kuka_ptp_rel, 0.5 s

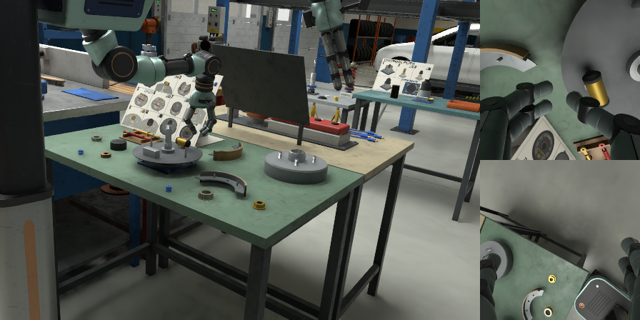R joints -8 112 139 -110 61 25, 434 -369 405, 42 -15 -90, -75 -61 -25, 126, tips 0 -75 146, 12 74 147, -12 74 147. L joints 26 -4 69 -12 -92 -17, 567 244 106, 5 15 -99, -96 30 0, 14, tips 0 15 144, 12 -16 145, -12 -16 145. Torso joints 885. Base. Camera -362 -889 490, 67 67 -31, 72 -69 8

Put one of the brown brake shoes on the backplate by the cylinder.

R: PTP_REL {A1 0.03, A2 -0.08, A3 0.02, A4 -0.02, A5 0.07, A6 -0.02}
L: PTP_REL {A1 -0.09, A2 -3.32, A3 -2.91, A4 -6.59, A5 10.12, A6 -15.78}
L: GRIP(19.6)
